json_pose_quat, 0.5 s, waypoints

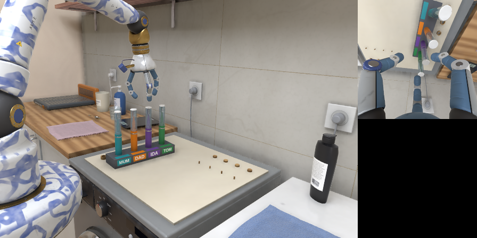R 552 159 266, 15 1 -99, 37 93 6, 66, tips 0 -41 147, 35 20 146, -35 20 147. Base. Camera -27 -634 441, 66 70 -26, 73 -68 3
{"arm": {"position": [0.552, 0.159, 0.266], "rotation": [0.071, 0.190, 0.979, 0.019], "gripper": 0.066, "thumb": [0.000, -0.041, 0.147], "index": [0.035, 0.020, 0.146], "middle": [-0.035, 0.020, 0.147]}, "base": [0.000, 0.000, 0.000]}

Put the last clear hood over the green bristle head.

{"done": true}
